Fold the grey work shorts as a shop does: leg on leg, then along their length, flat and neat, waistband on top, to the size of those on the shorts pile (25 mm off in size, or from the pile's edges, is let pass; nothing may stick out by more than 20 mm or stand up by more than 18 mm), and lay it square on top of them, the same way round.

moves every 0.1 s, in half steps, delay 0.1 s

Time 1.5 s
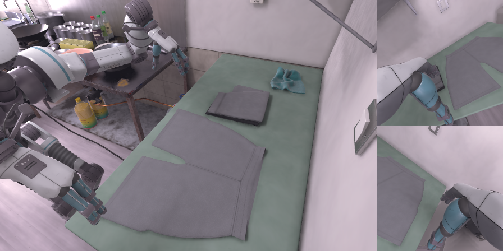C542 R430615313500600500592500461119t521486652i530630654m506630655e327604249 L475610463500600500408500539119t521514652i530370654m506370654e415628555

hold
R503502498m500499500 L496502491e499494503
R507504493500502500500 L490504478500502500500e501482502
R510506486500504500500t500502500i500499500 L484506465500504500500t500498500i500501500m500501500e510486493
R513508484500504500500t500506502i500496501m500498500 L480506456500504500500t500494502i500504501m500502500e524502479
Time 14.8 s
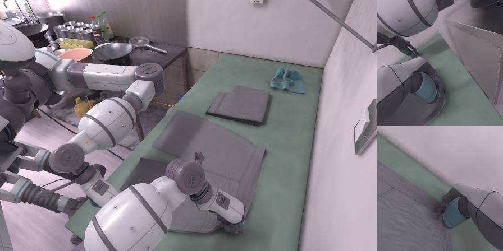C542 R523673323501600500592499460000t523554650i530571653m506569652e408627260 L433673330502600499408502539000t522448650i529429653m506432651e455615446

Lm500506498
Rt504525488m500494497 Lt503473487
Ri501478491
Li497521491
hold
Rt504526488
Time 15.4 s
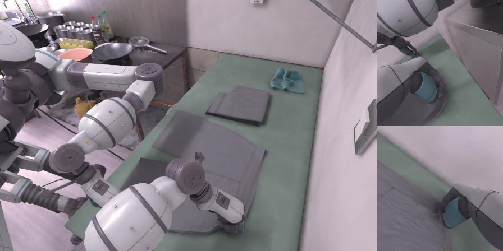C542 R523673323501600500592499460000t522554650i529571654m506568652e408627260 L434673330502600499408502539000t523447650i532429654m506434651e455615446

Li499522491
hold
Rm501494497 Le501494502
R500496500t503526487i499477490 L501494502t504473487
R500490500498500501500 L501482502498500501500
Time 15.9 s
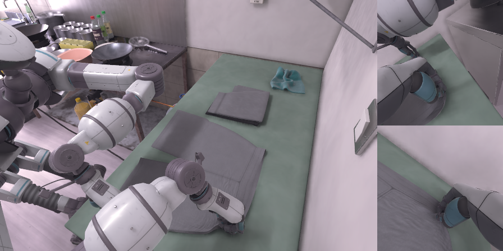C542 R523673323501600500592499460000t522555651i529571654m506568652e408627260 L434672330502600499408502539000t522447650i530429654m506434651e455614446

R503486501497500502500 L501474502495500503500m501504498
R502484503497500502500i504477491 L501468504495500503500
R502480503497500502500 L500466507495500503500
R502478503494500502500 L503462508494500502500e503484522
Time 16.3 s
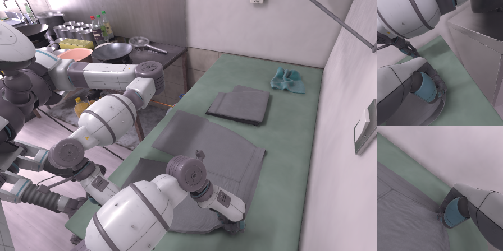C542 R523670323500600498592500460000t520555650i524571654m506568652e409626261 L434668330500600497408502539000t522447650i530429654m506434651e456613448

R505476507494500502500t505527487m500493497 L504460509492500503500e503482529
R504476509495500503500 L505456514493500505500
R505472511495500503500 L505454518492500506500
R505472511492500503500i503477490 L506454520492500506500
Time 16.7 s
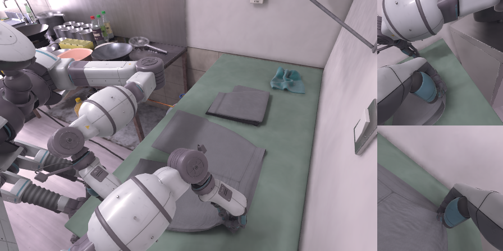C542 R524665324498600495592500460000t520554651i526571654m506568652e412624262 L434660332498600492408502539000t522447650i530429654m507434651e456610453

R507472514492500503500 L509452523491500504500
R508474516493500505500 L511450527491500504500e499484549
R510472518493500505500 L511450531492500506500
R511470519492500503500 L514450534492500506500
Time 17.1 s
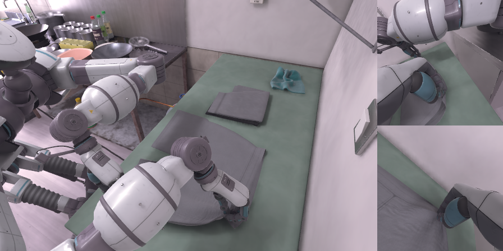C542 R525660327496599490592500460000t520554651i524571654m505567652e416621266 L436650336495599485408501539000t522447650i530429654m507434651e456608462

R510472522492500503500 L514452539490500507500
R513472523491500504500 L515452540490500507500
R512472525491500504500 L517450542490500507500
R514472527491500504500 L518452544489500505500e489496566
